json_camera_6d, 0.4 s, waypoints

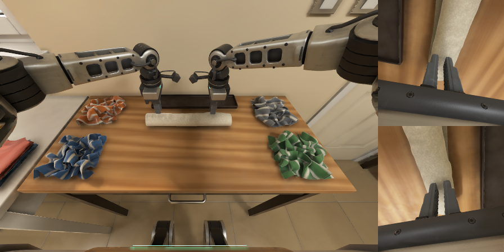R 99 -68 553, 1 65 76, -1 -76 65, 11. L -127 -70 553, 0 64 76, 0 76 -64, 11. Base. Head 0 50. Camera 1253, 0 -65 -76
{"right": {"position": [0.099, -0.068, 0.553], "rotation": [-1.000, 0.008, 0.000, -0.006, -0.764, 0.645], "gripper": 0.011}, "left": {"position": [-0.127, -0.070, 0.553], "rotation": [1.000, -0.004, 0.002, 0.005, 0.765, -0.644], "gripper": 0.011}, "base": [0.000, 0.000, 0.000], "head": [0.001, 0.868]}

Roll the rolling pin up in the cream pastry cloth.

{"right": {"position": [0.099, -0.054, 0.550], "rotation": [-1.000, 0.006, 0.002, -0.003, -0.760, 0.650], "gripper": 0.011}, "left": {"position": [-0.127, -0.056, 0.550], "rotation": [1.000, -0.005, 0.002, 0.005, 0.761, -0.648], "gripper": 0.011}, "base": [0.000, 0.000, 0.000], "head": [0.002, 0.866]}
